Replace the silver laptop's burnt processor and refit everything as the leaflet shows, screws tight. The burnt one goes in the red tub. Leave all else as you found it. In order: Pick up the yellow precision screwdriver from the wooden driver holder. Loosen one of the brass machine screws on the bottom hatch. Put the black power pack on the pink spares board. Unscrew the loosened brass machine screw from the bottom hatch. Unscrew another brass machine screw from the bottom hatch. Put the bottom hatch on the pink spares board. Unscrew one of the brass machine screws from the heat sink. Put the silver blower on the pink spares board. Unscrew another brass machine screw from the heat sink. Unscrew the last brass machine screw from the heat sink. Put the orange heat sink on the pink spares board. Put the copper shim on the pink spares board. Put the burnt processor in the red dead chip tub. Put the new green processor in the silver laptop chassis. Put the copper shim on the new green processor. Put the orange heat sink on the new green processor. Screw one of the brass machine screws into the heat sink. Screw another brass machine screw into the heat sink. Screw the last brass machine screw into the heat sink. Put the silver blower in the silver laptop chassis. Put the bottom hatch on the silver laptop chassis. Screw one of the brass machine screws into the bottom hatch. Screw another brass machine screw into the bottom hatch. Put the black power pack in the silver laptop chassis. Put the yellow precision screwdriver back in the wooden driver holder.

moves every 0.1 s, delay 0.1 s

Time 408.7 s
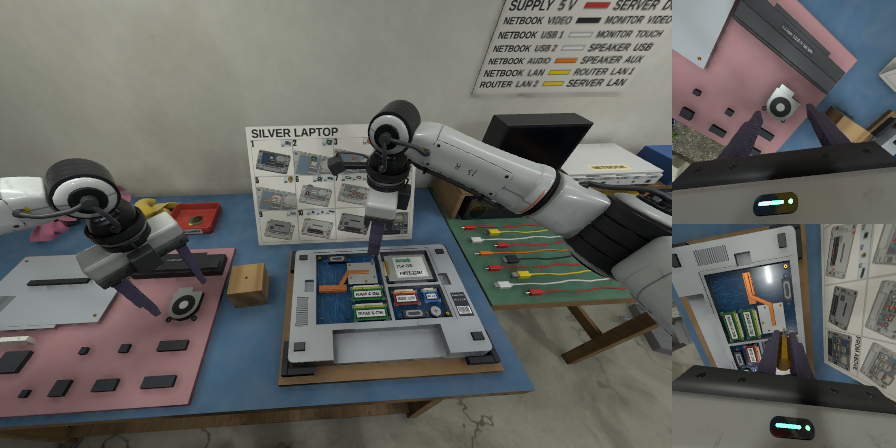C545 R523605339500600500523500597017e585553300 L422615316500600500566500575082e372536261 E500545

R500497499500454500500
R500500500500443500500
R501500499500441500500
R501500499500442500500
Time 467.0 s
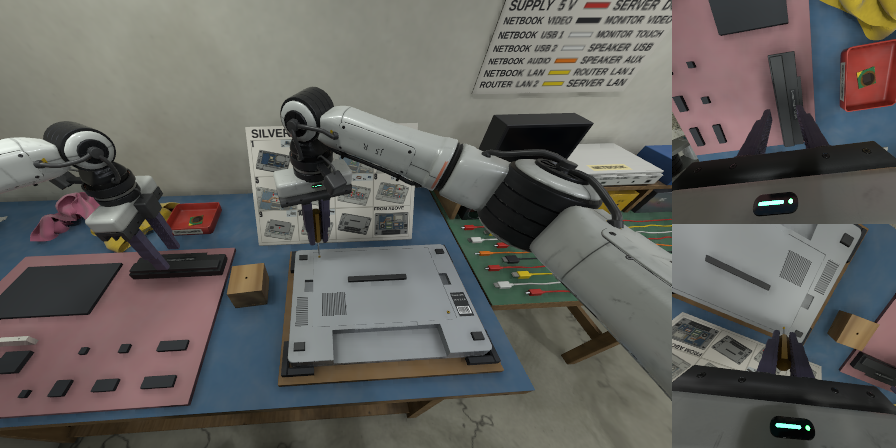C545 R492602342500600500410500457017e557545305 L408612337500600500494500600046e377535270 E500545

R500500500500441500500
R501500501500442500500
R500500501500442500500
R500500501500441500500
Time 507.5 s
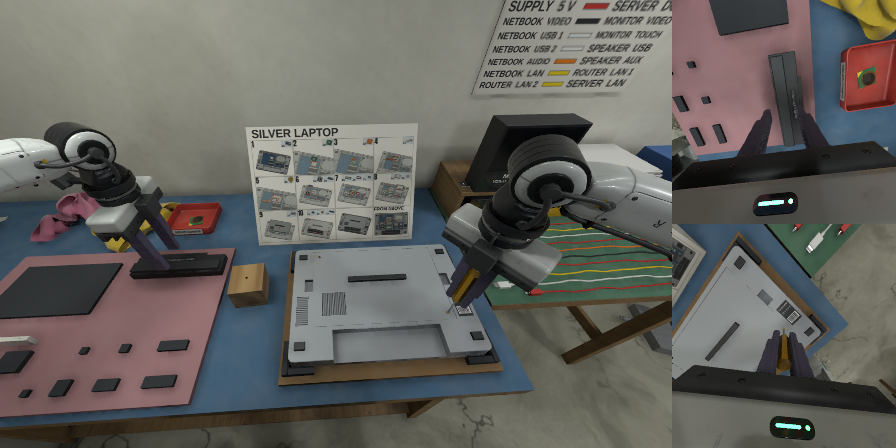C545 R558604309501600500554500416017e624549275 L408612337500600500494500600046e377535270 E500545

R499505500500560501500
R499505500501560501500
R499505500501560501500
R499505500501560501500
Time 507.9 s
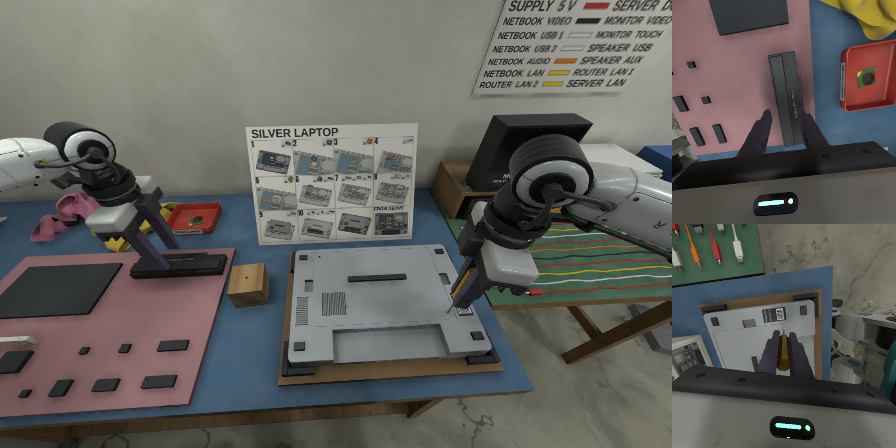C545 R558604308501600500468500405017e623550274 L408612338500600500494500600046e377535270 E500545

R499504500501560500500e501501499
R499504501501560500500
R499504501500560500500
R499504501501560501500
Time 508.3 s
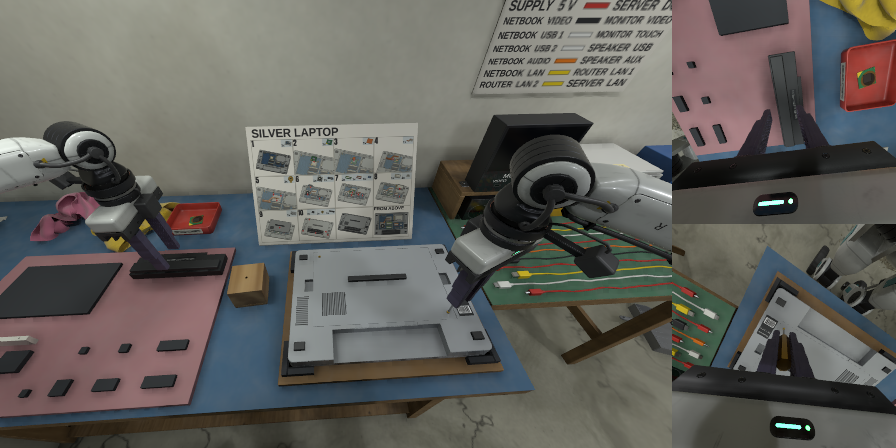C545 R558604308501600500406501465017e623551274 L408612337500600500494500600046e377535270 E500545

R499504501501560500500
R499504501501561500500
R499504501501561500500
R500504501501560500500e500501499
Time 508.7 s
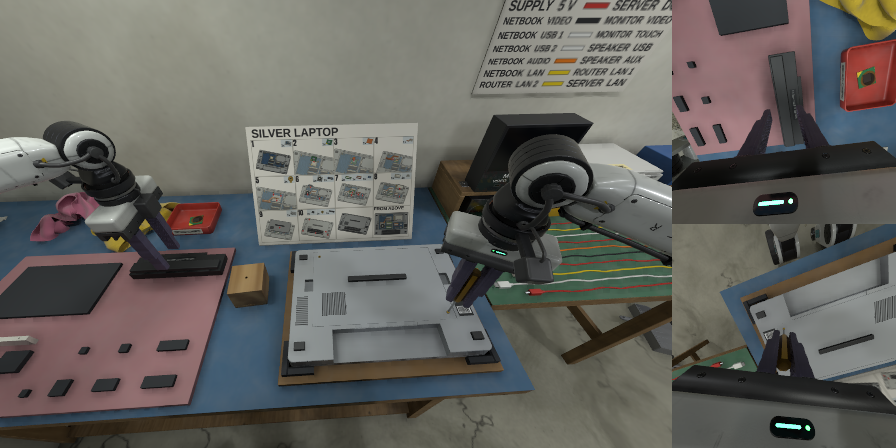C545 R558604308500600500414501551017e623552275 L408612337500600500494500600046e377535270 E500545

R500504502500560500500e501502499
R500504502500560500500e500502500
R500504501500556500500
R500504501501535500500
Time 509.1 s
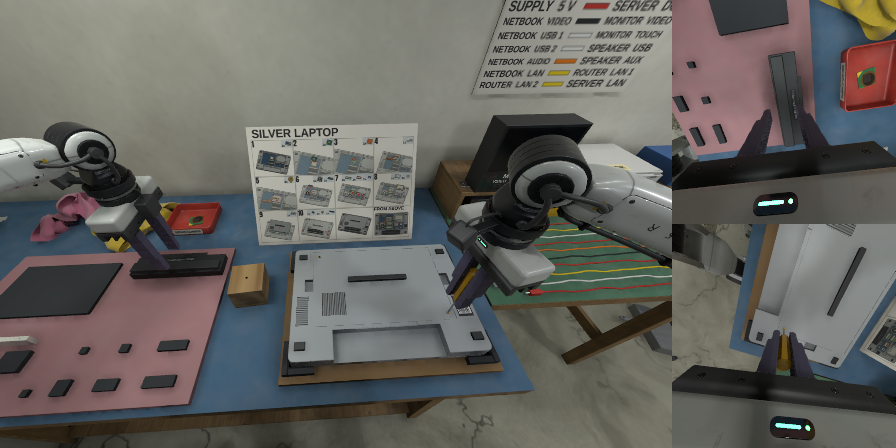C545 R557604309500600500486500599017e622553275 L408612337500600500494500600046e377535270 E500545

R500504500500513500500
R500504500500503500500
hold
hold
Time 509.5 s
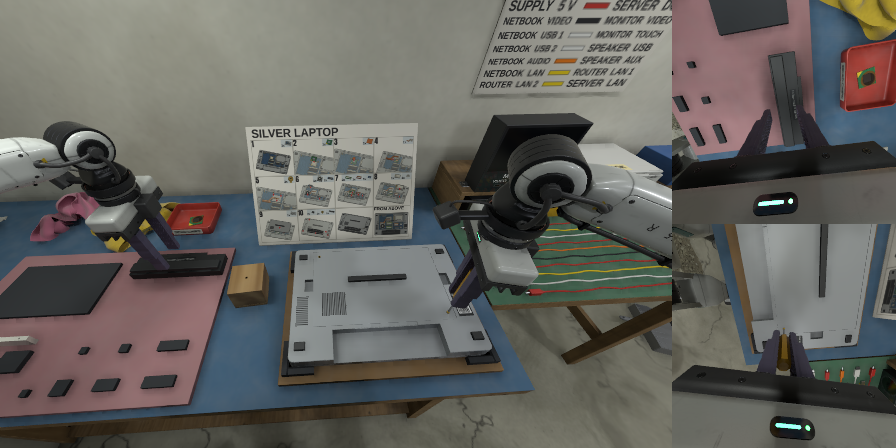C545 R557604309500600500517500599017e622553275 L408612337500600500494500600046e377535270 E500545

R500499500
R500495500500496500500
R500494500500476500500
R500497500500453500500
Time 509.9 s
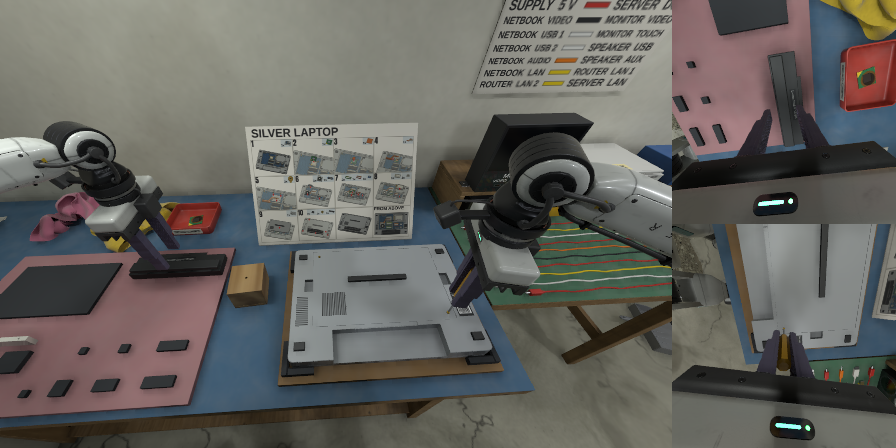C545 R557603308500600500515500599017e622552275 L408612337500600500494500600046e377535269 E500545

R500500500500443500500
R500500499500442500500
R500500499500441500500
R501500500500441500500
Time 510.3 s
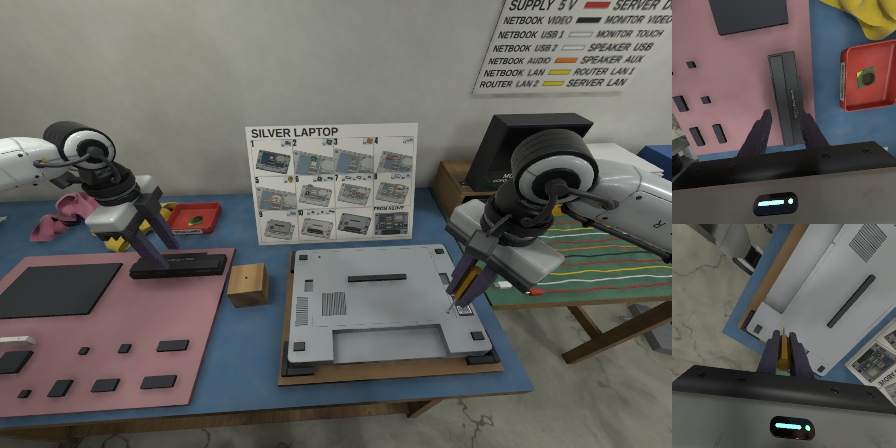C545 R557602308500600500441500581017e622552275 L408612337500600500494500600046e377535270 E500545

R501500500500441500500
R501500500500441500500
R500500500500441500500e501495500
R500500500500442500500
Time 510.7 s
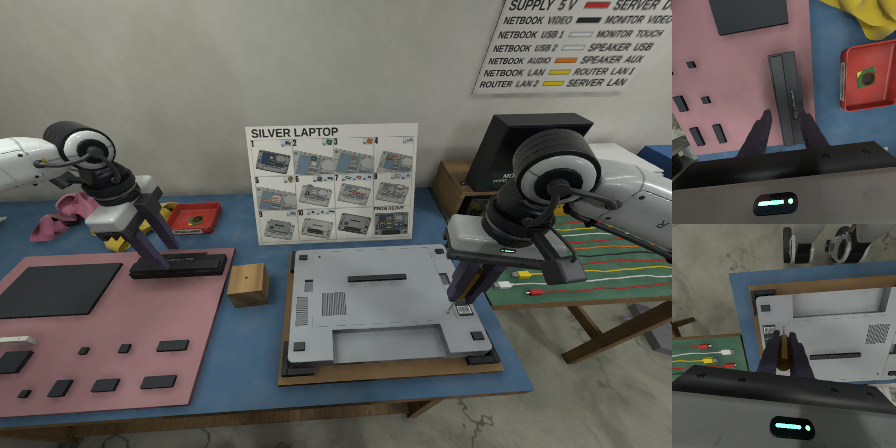C545 R558602308500600500400500504017e623551274 L408612337500600500494500600046e377535270 E500545

R501500500500442500500
R501500500500441500500
R501500500500441500500
R500500501499441500500
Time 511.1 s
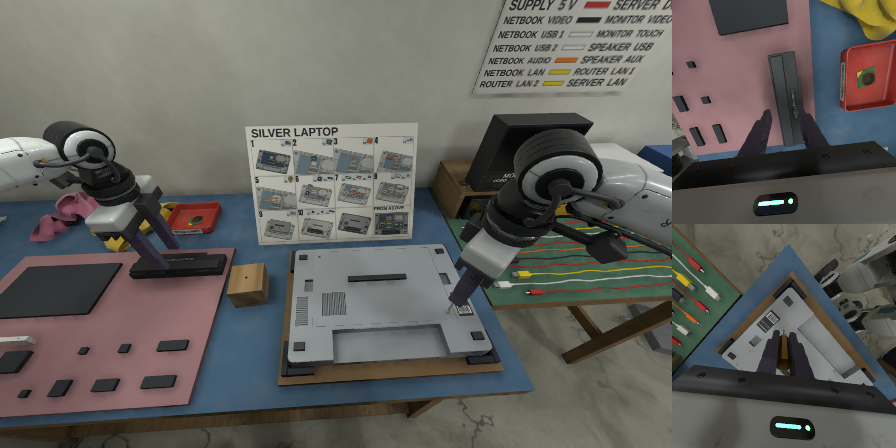C545 R558602308500600500433500425017e623550274 L408612337500600500494500600046e377535270 E500545

R500500501499441500500
R500500501500441500500
R500500500500441500500
R500500500500441500500e501495500
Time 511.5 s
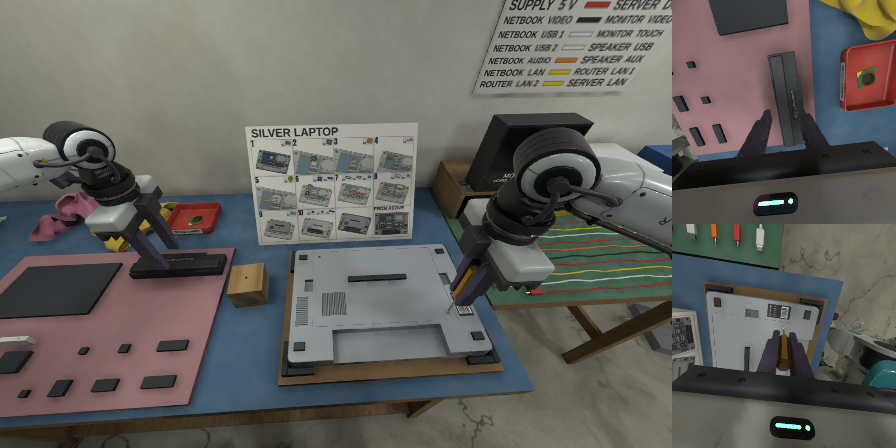C545 R558602308500600500516500401017e623550274 L408612337500600500494500600046e377535270 E500545

R500500501500441500500
R499500501500441500500
R499500500500441500500
R499500500500441500500
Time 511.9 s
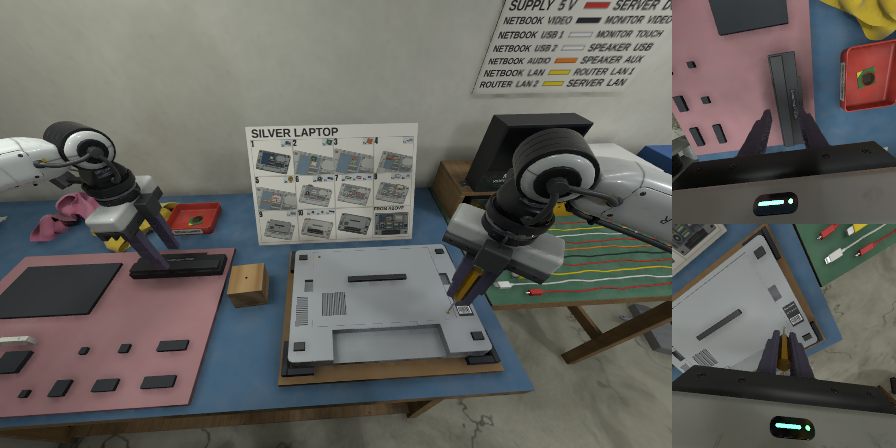C545 R558602309500600500587500451017e623549275 L408612337500600500494500600046e377535270 E500545

R500500500500441500500
R500500500500441500500
R499501500500441500500
R499502500500446500500
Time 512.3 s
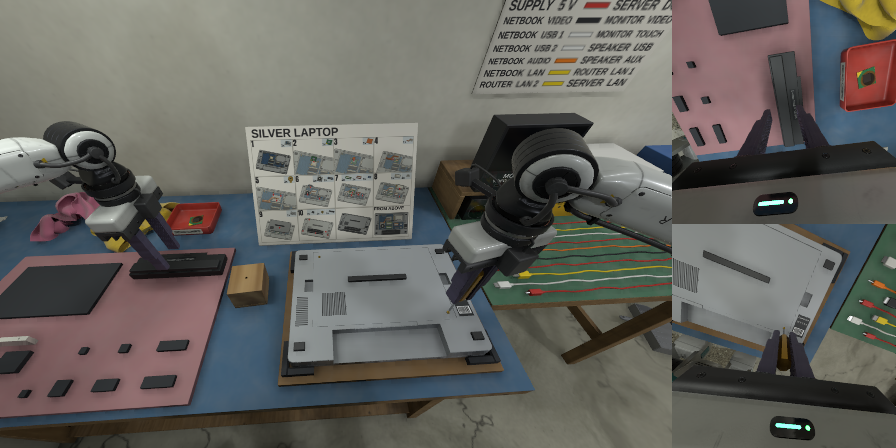C545 R558602309500600500593500537017e623549275 L408612337500600500494500600046e377535270 E500545

R500504500500466499500
R500505500500492499500
R500505500500523500500
R501505500501547500500e503500497
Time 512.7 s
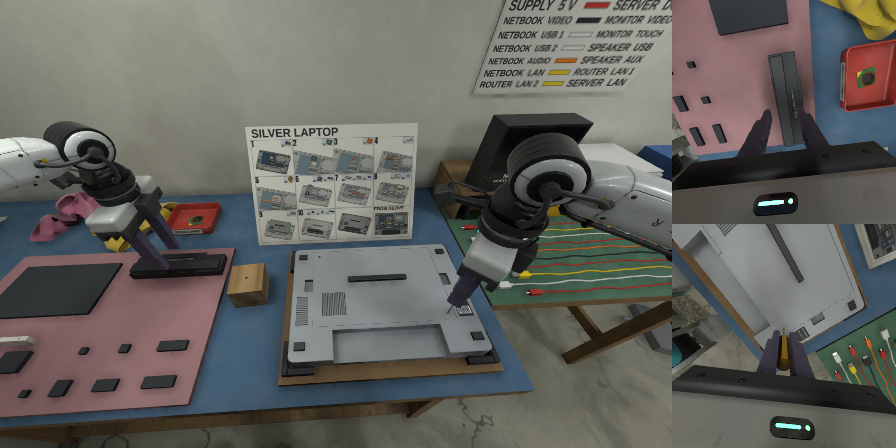C545 R557604309501600500563500577017e623549275 L408612337500600500494500600046e377535270 E500545

R501506500501557500500
R501506500500559501500
R501506500500560501500
R500506500500560501500
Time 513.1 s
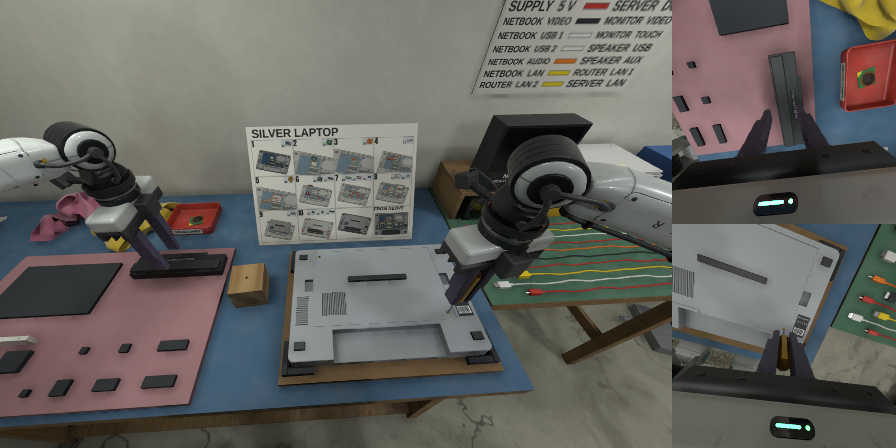C545 R558604309501600501599499511017e623549275 L408612338500600500494500600046e377535270 E500545

R500506500500560501500
R500506500500560501500
R500506500500560501500
R500506500500560501500e501501498
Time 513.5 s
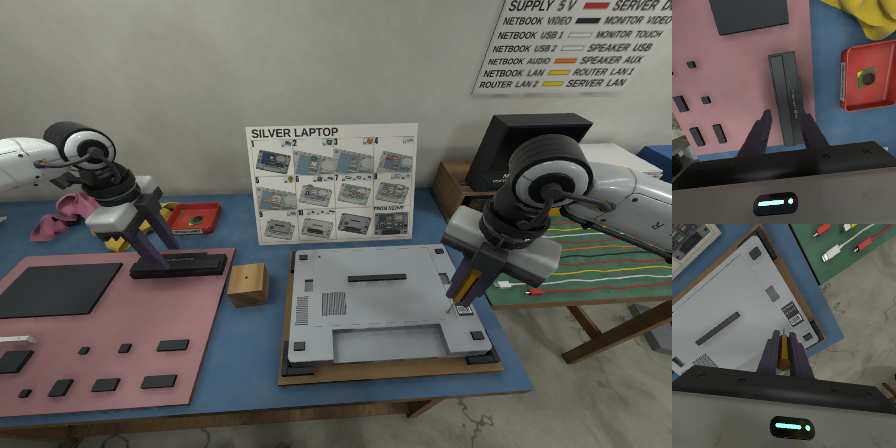C545 R558604309501600500571500429017e623551275 L408612337500600500494500600046e377535270 E500545

R499506500500560501500
R499506500501560501500
R499506499501560500500
R499506500501561501500
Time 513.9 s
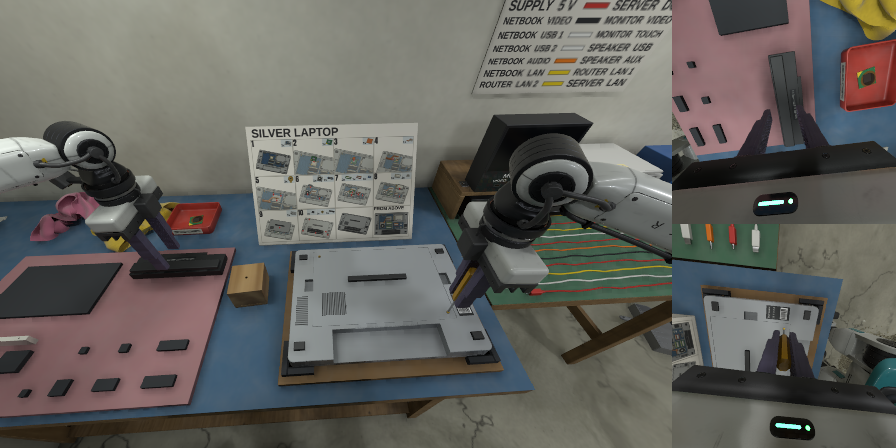C545 R558604309501600500490500400017e623551275 L408612337500600500494500600046e377535270 E500545

R499506500500561501500
R499506500501561501500
R499506500501561500500
R499506501501561500500
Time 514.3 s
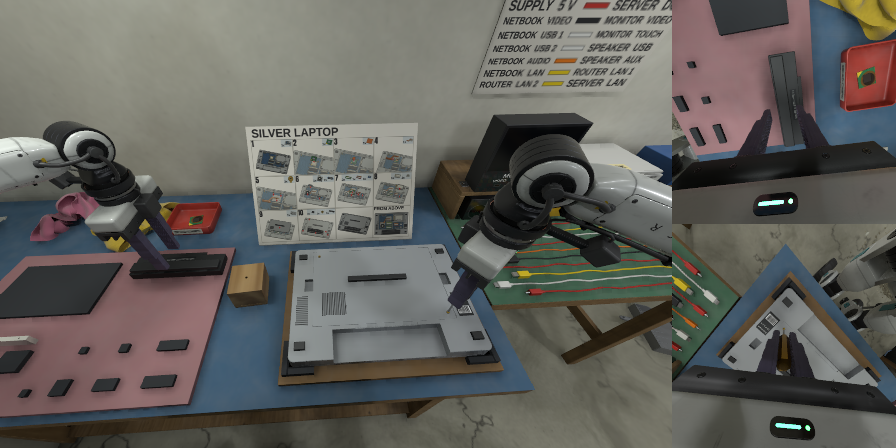C545 R558604308501600500423500436017e623552274 L408612338500600500494500600046e377535270 E500545

R499506501500561501500e500501499
R499506501501561501500
R499506501501561500500
R499506501500561500500
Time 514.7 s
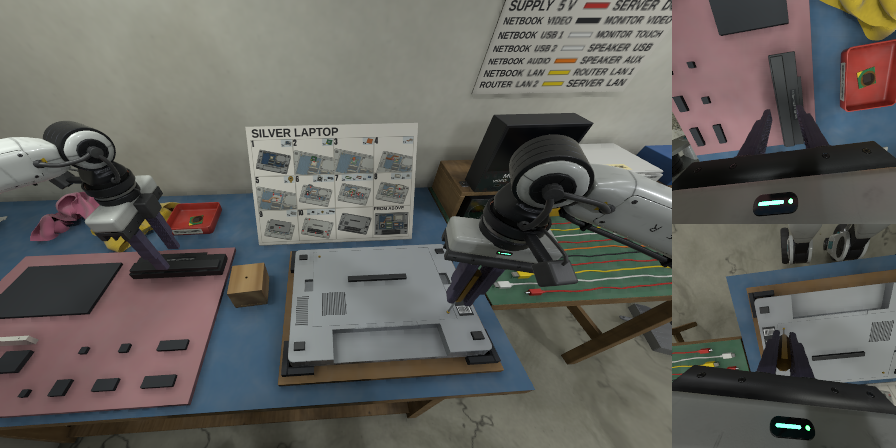C545 R558604308500600500405500531017e623553275 L408612338500600500494500600046e377535270 E500545

R500506502500561500500
R500506501500561500500
R500506501501561500500
R500506501501557500500
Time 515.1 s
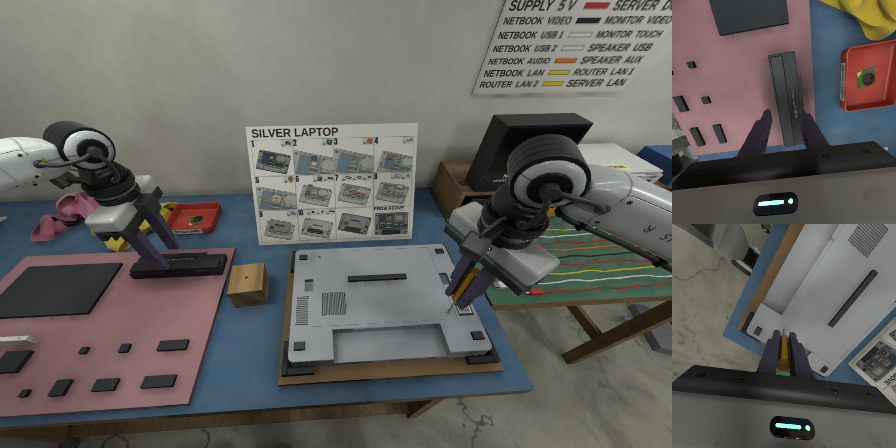C545 R558604308501600500464500593017e622555275 L408612338500600500494500600046e377535270 E500545

R500506501500536501500
R500506501500514501500
hold
hold
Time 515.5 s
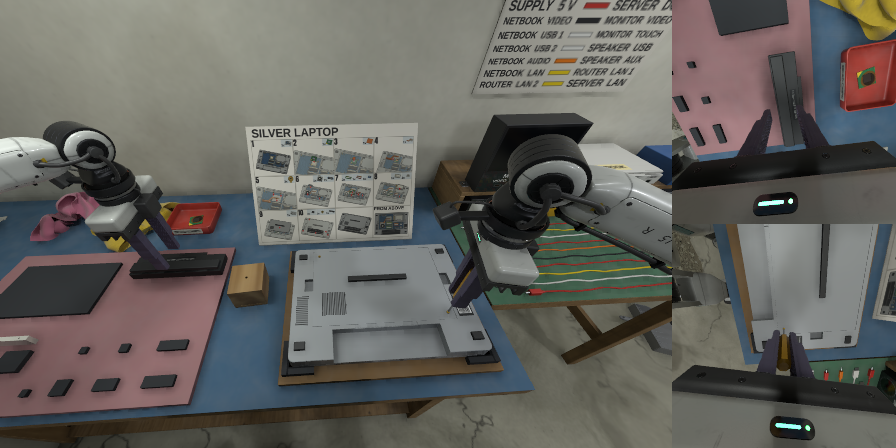C545 R557604309500600500516500599017e622556275 L408612338500600500494500600046e377535270 E500545

L500509501500500500494
L500517501
L500519500
L500515500e500502502
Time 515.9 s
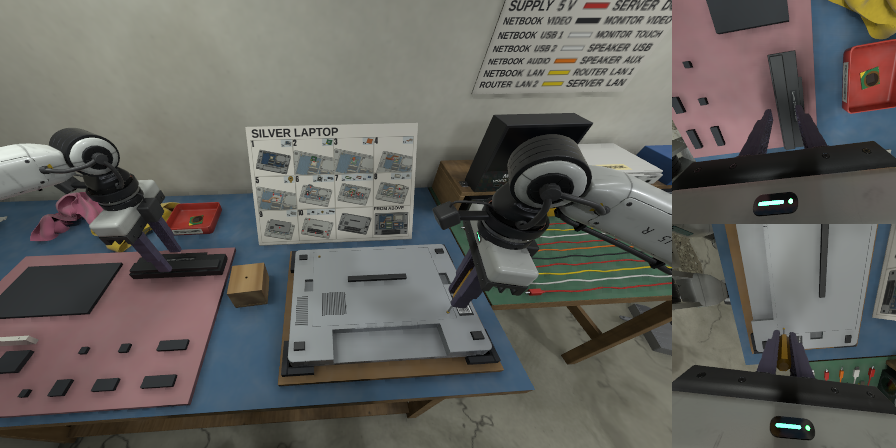C545 R557604309500600500517500599017e622556275 L408615338500600500494500600040e377536270 E500545

L500512501e501500502
L500508501
hold
hold
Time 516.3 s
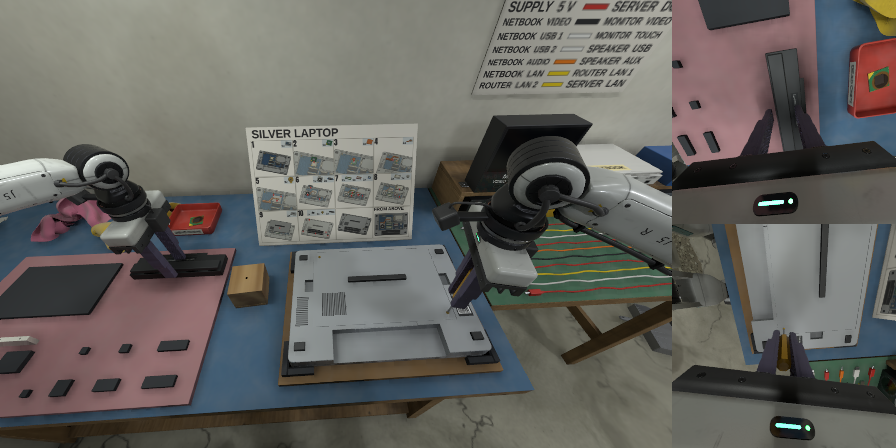C545 R557604309500600500517500599017e622556275 L408621337500600500494500600040e377538271 E500545

hold
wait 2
L500500502
hold
L501501501
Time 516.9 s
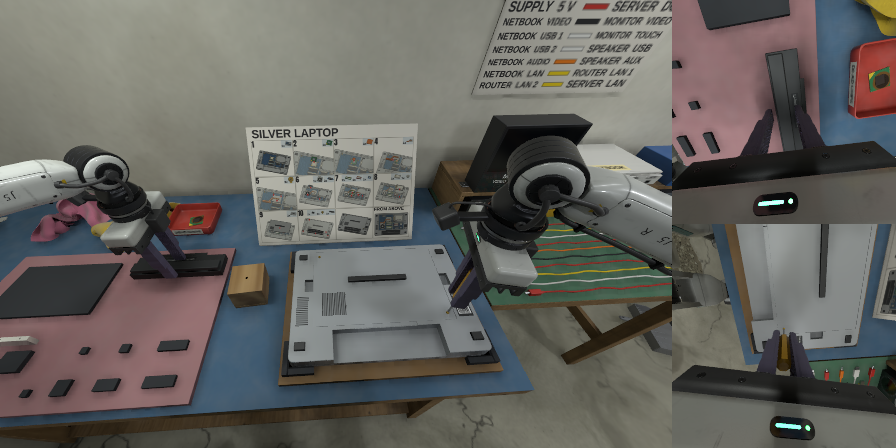C545 R557604309500600500517500599017e622556275 L408621337500600500494500600040e377538271 E500545

hold
hold
L500500500500500500460
hold
L500500501
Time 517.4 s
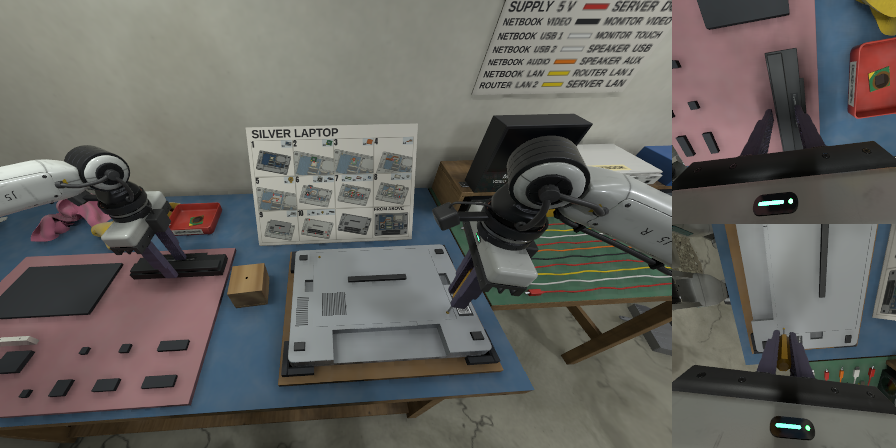C545 R557604309500600500517500599017e622556275 L408621338500600500494500600040e377538271 E500545

hold
hold
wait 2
L500498501
L500495501
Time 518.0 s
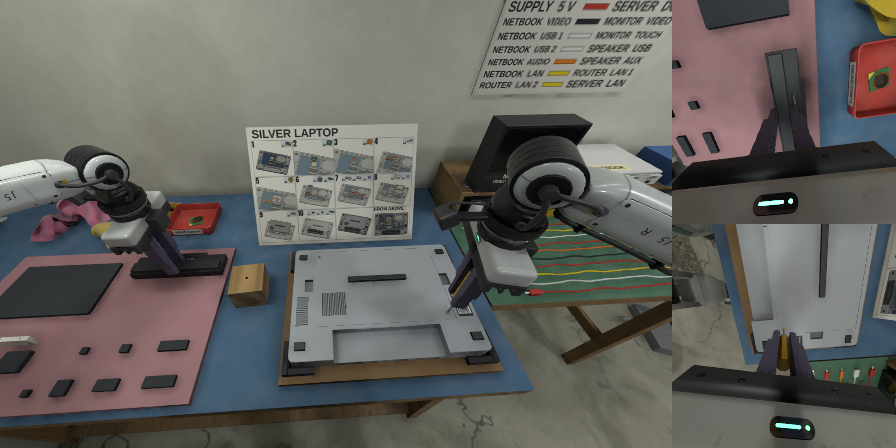C545 R557604309500600500517500599017e622556275 L408621338500600500494500600024e377538271 E500545

L501492501
L501492501
L500492501
L500492500
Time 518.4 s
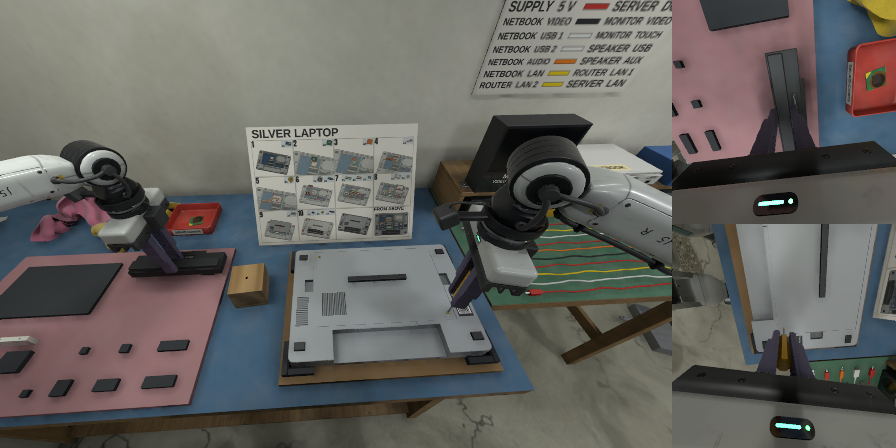C545 R558604309500600500517500599017e622556275 L408619338500600500494500600024e377537271 E500545

hold
hold
L500499501
hold
hold
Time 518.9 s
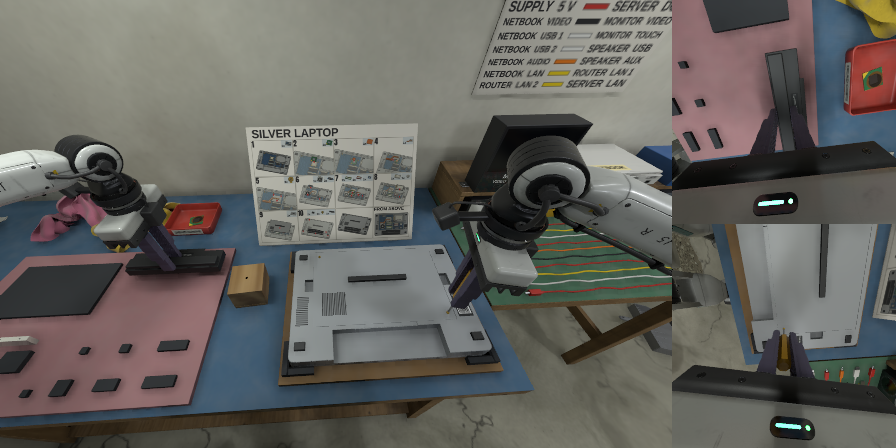C545 R558604309500600500517500599017e622556275 L408617338500600500494500600024e377536270 E500545

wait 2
R500499500 L501490501
R501491500500500500500e503489501 L501481501
R503482501500497500500e504480502 L500477500
R508478502500494500500e507478498 L500478499
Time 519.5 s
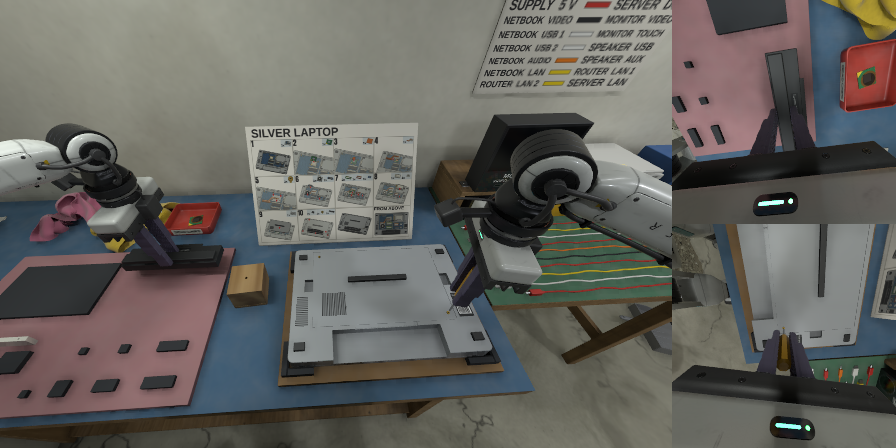C545 R558601308501600500516500599017e622554275 L408611338500600500494500600024e377535270 E500545

R523486506500493500500e513480487 L503481498
R538495511499493500500e520486476 L508484497
R541499511500493501500e516494475 L520489493
R536500510500493500500e513497479 L533493488
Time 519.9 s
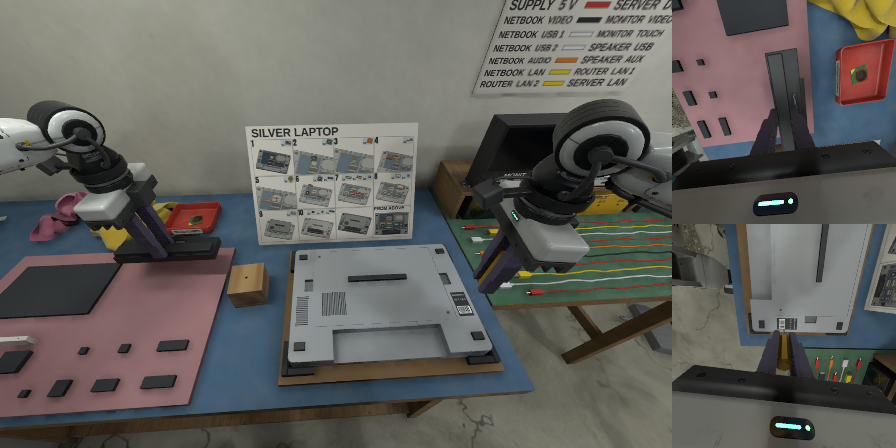C545 R569596312500600499506501600017e627545270 L410604337500600500494500600024e377532269 E500545

R529500507501492499500 L545497483
R522500505501493499500 L552499480
R512499503500496500500 L556499479e514495518
L557500479e517495521
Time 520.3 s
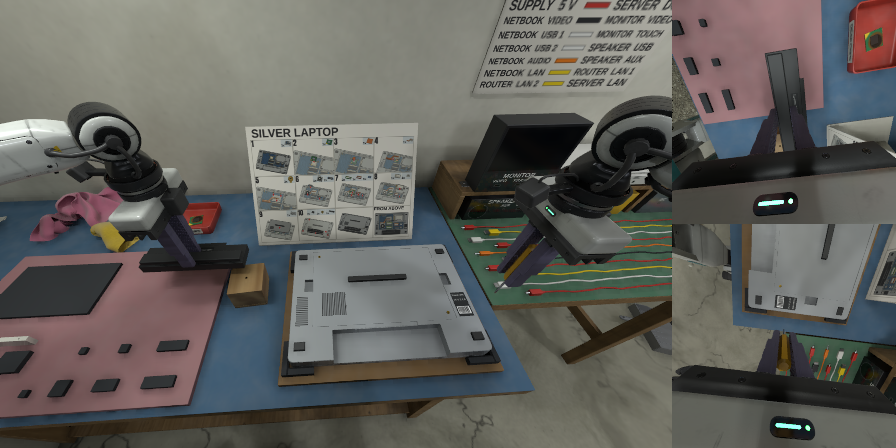C545 R580596314500600500496500600017e632544262 L428603330500600501494499600024e379532273 E500545

L557499479e520496523
R499501500 L557499478e524497525
L556499478e530496527
R500500500 L556499479e533496527
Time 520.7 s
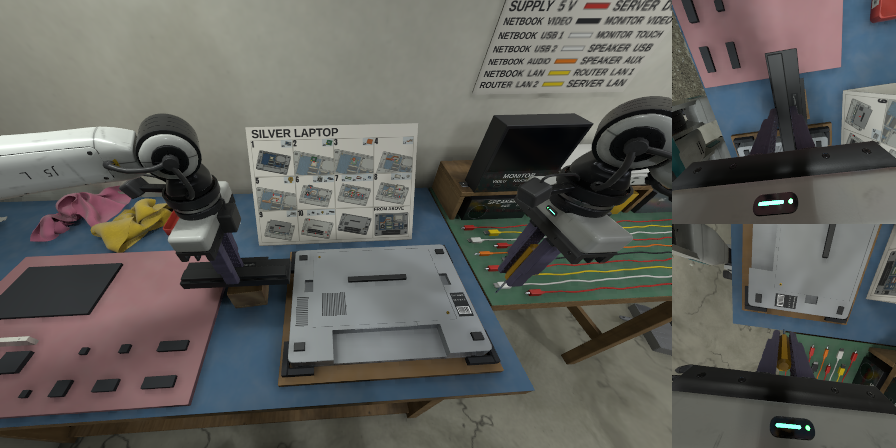C545 R581597315500600500495500600017e632544262 L456603320499600500494500600024e388530283 E500545

L557499479e538495527
L557499479
L556499479
L556499479
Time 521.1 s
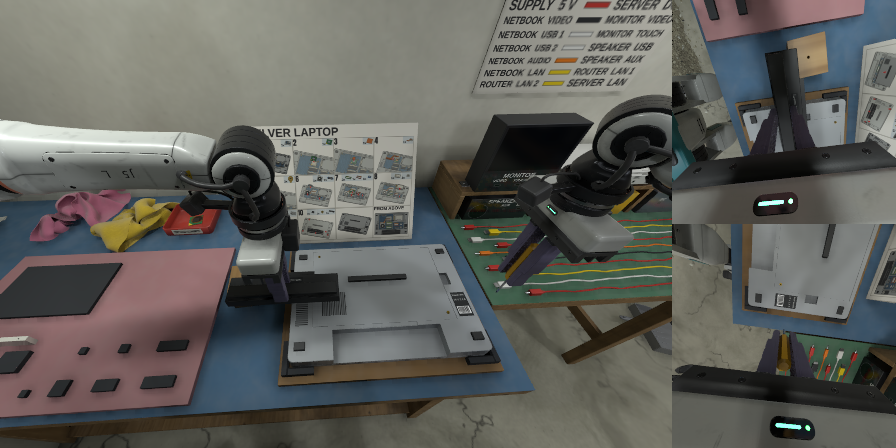C545 R581596315500600500495500600017e632544262 L477603312499600500494500600024e405528295 E500545

L556499479
L557499479
L556499479
L554499479
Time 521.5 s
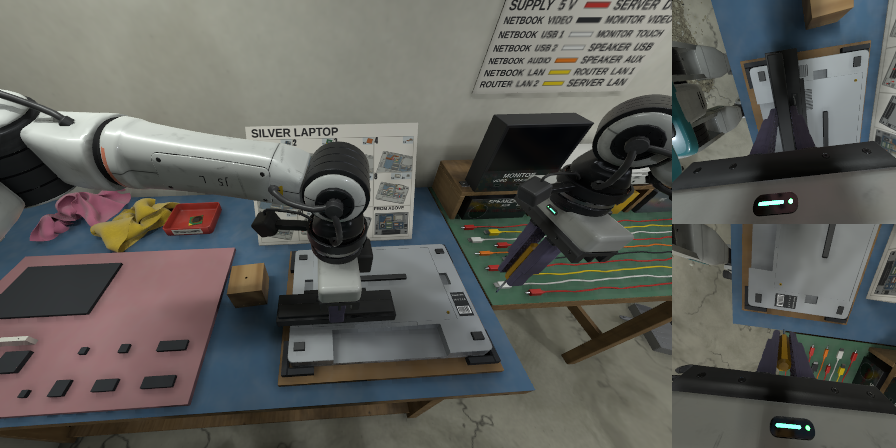C545 R581596315500600500495500600017e632544262 L505603301499600500494500600024e428527303 E500545

L548500481
L540501485
L527504491
L515509495
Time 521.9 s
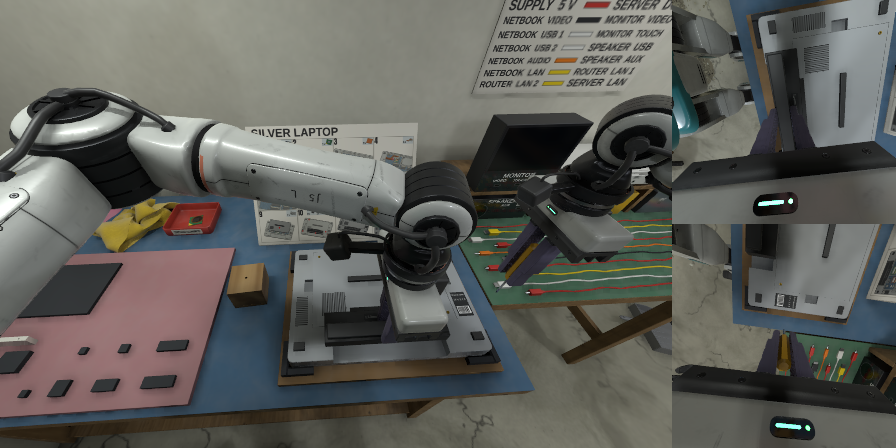C545 R581596315500600500495500600017e632544262 L523603294499600500494500600024e449528304 E500545

L506514498
L501516500
L500510500
hold
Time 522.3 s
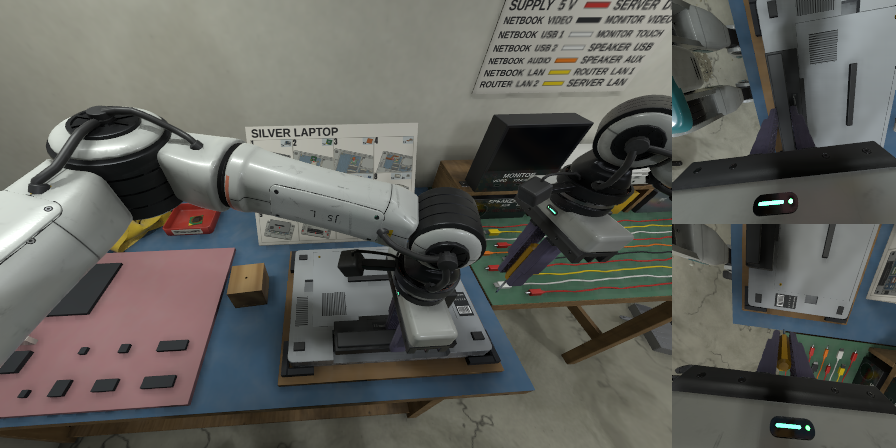C545 R581596315500600500495500600017e632544262 L527610293500600500494500600024e454531304 E500545

hold
hold
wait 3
L499500499500500497500e492498501
L499501497500500494500e486500502
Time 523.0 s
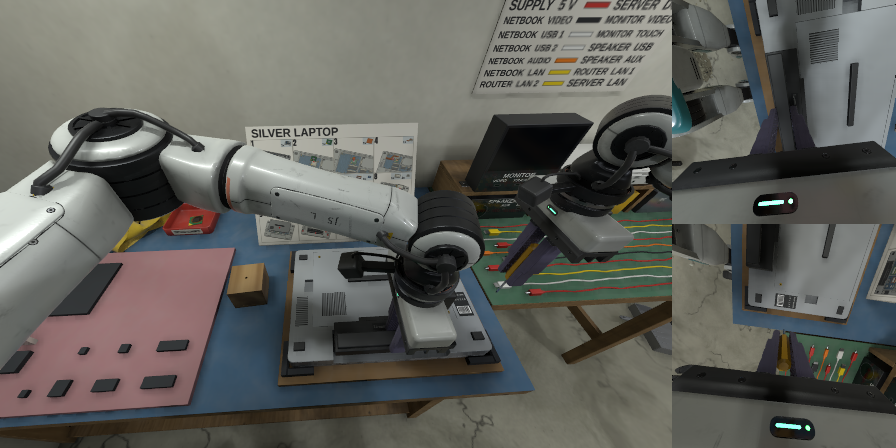C545 R581596315500600500495500600017e632544262 L527610293501600500494500600024e454532304 E500545

L499502497
L500503498
L500503500500500500500
L500503500
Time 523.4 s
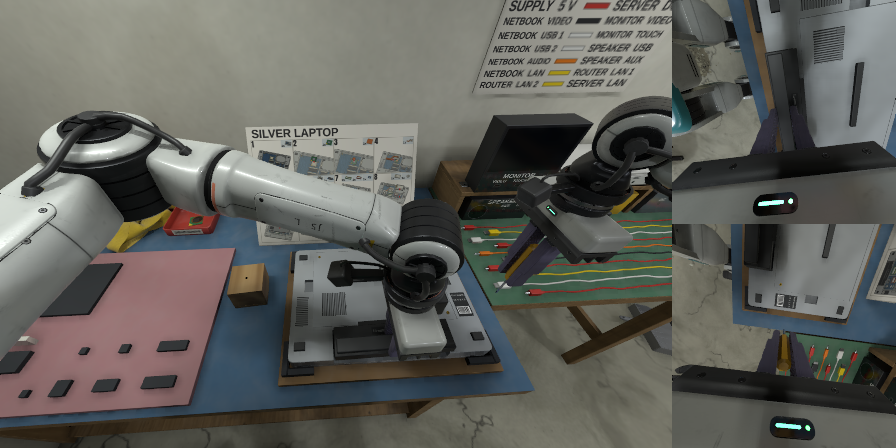C545 R581596315500600500495500600017e632544262 L527612292505600500494500600024e450533305 E500545

L499502500
L499500500
L498499500
L497499500
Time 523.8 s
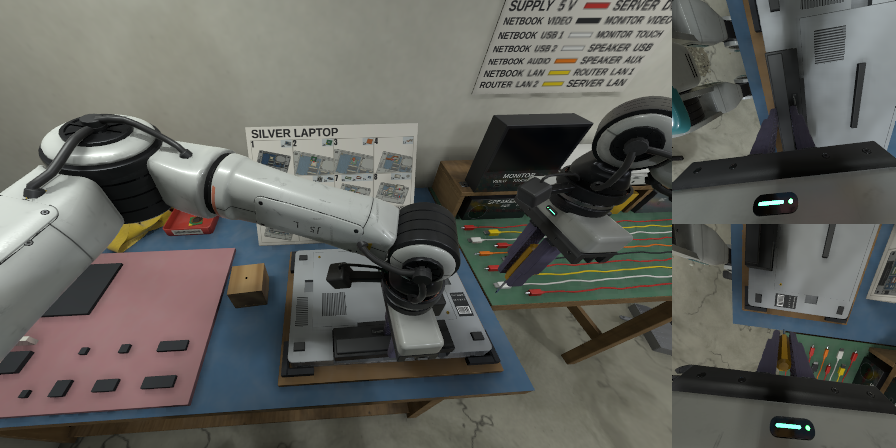C545 R581596315500600500495500600017e632544262 L527613292506600500494500600024e450533305 E500545

L498500500
L499501500
L499502500500501501500
L499502500500501502500
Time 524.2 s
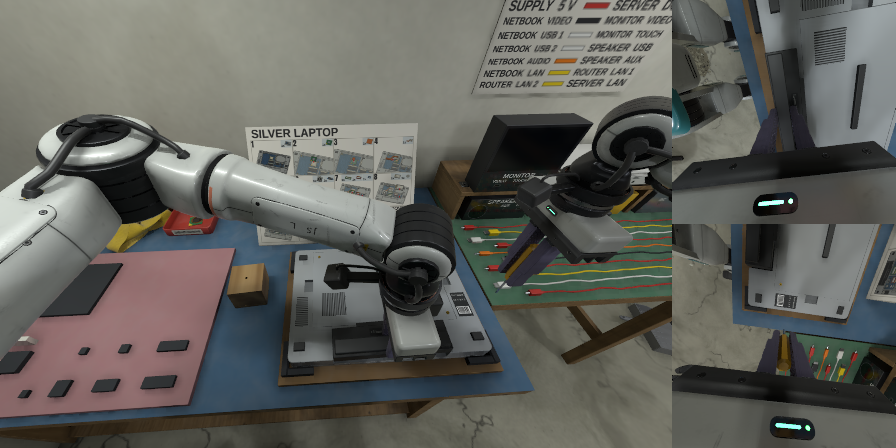C545 R581596315500600500495500600017e632544262 L526613292506600500494500600024e449533305 E500545

L499502500500500502500
L499503500500500502500
L500503500500500503500
L500504501500500503500
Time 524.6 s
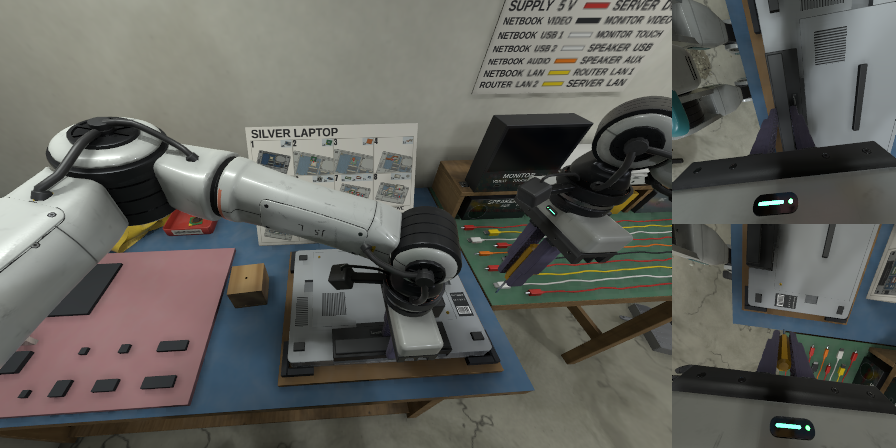C545 R581596315500600500495500600017e632544262 L526615292503600500495500600024e451534305 E500545

L500504501500500502500
L500505501500500502500
hold
hold
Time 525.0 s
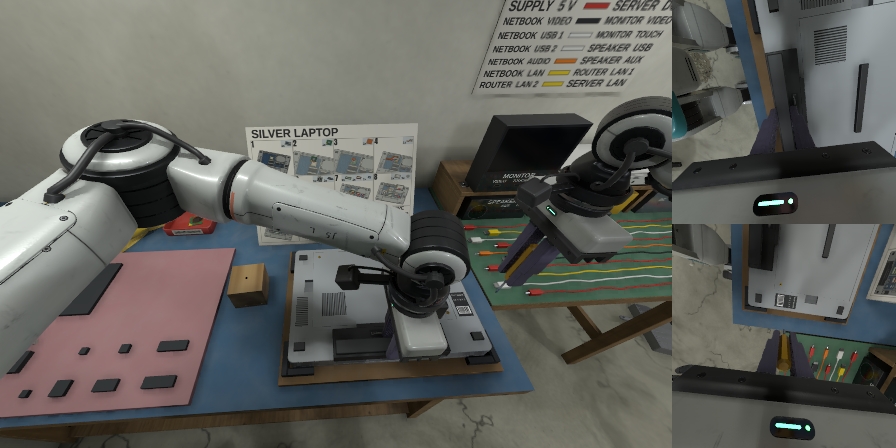C545 R581596315500600500495500600017e632544262 L527616292500600500495500600024e454534304 E500545

hold
L500503501
L500506501
L500507500
L500509500
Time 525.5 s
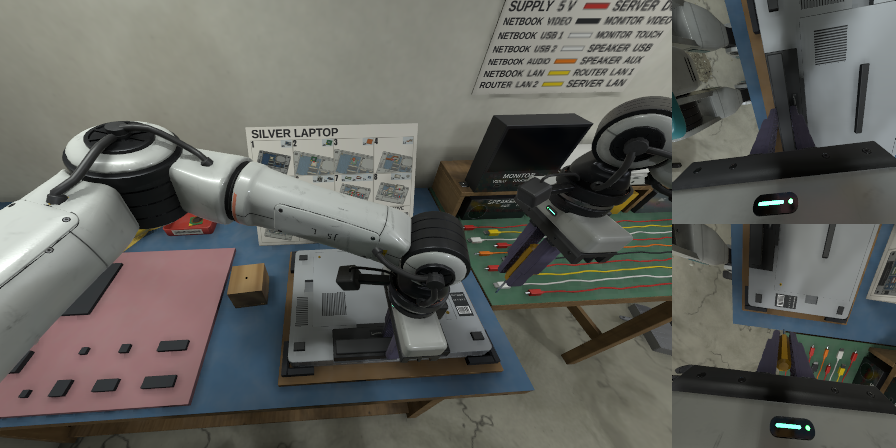C545 R581596315500600500495500600017e632544262 L527617292500600500495500600024e454535304 E500545

L500511500
L500512500
L500511500
L500513500
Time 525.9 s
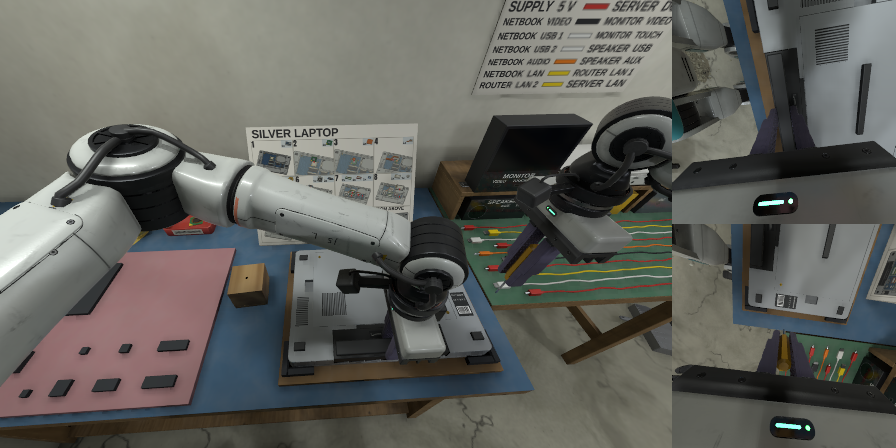C545 R581596315500600500495500600017e632544262 L527618292500600500494500600024e454535304 E500545

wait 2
L500510500
L500507500
L500504500
L500501500
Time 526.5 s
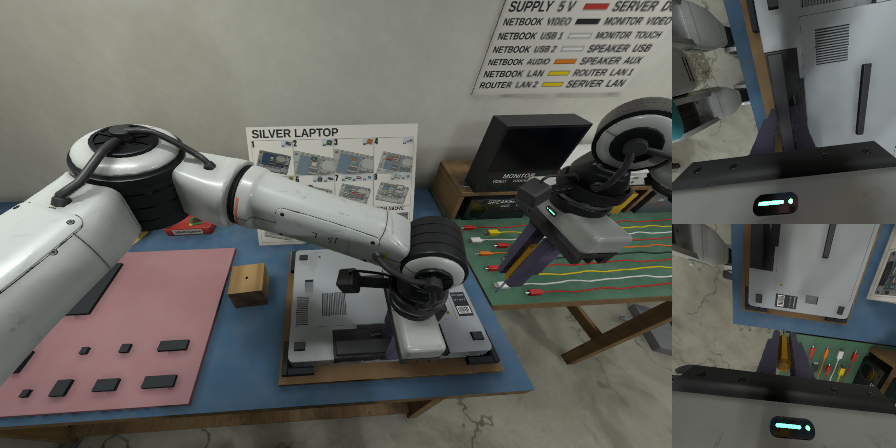C545 R581597315500600500495500600017e632544262 L527618293500600500494500600024e454535304 E500545

L500498500
L500495500
hold
hold
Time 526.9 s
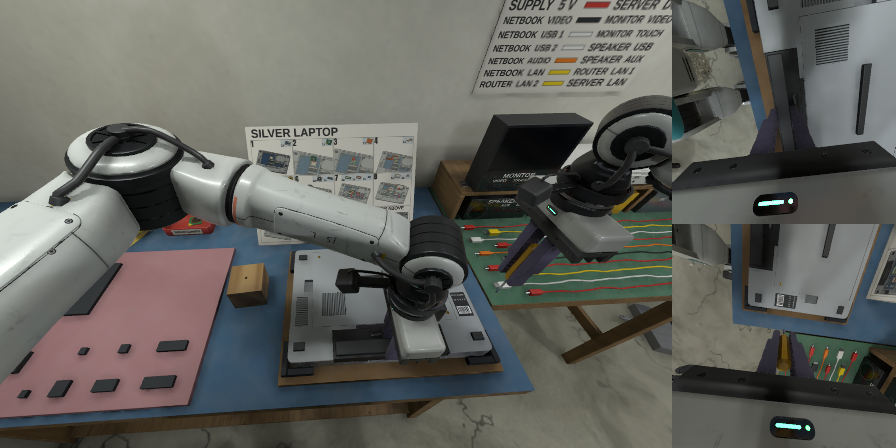C545 R581596315500600500495500600017e632544262 L526618292500600500494500600024e454535304 E500545

L500497500
L500499500500501500516
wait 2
L500500500
L500501500500500500500
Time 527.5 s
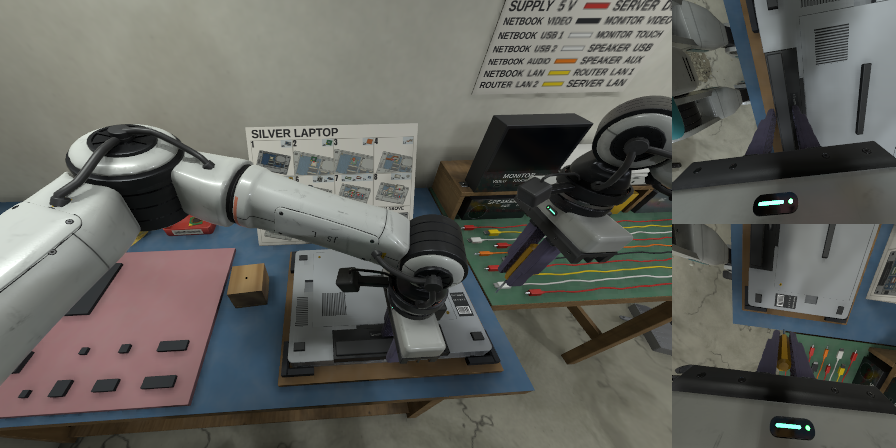C545 R581596315500600500495500600017e632544262 L527617292500600500495500600040e454535304 E500545

hold
L500500500
L500497499
L499493499
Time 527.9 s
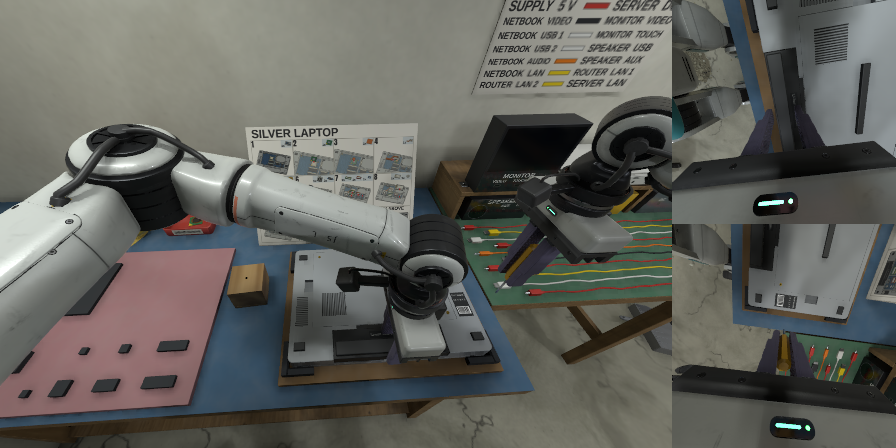C545 R581596315500600500495500600017e632544262 L527618292500600500495500600040e454535304 E500545

L499492500
L500489501
L500478501
L498467500
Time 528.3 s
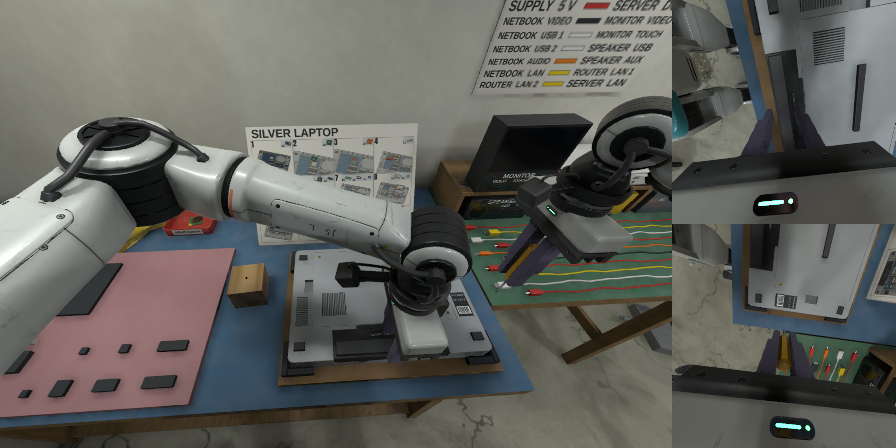C545 R581596315500600500495500600017e632544262 L527614292500600500495500600040e453533304 E500545

L489463499
R497499500 L476465499
R483497501500503499500 L458475499
R466495501500506499500 L444486498
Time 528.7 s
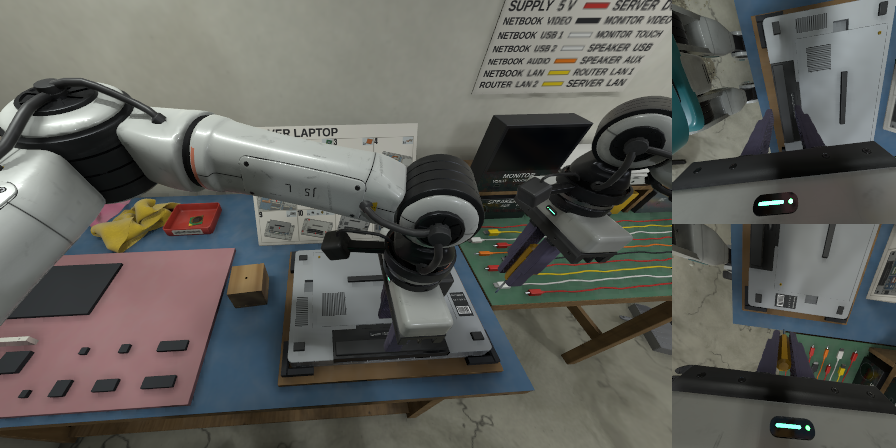C545 R581596315500600500495500600017e632544262 L523601292500600500495500600040e447525304 E500545

R450493502500509500500 L438492498
R441491502500511500500e471493542 L437492497
R437490502500511500500e466482543 L437492497e437496480
R439490502500511501500e464473538 L440493497e441496475
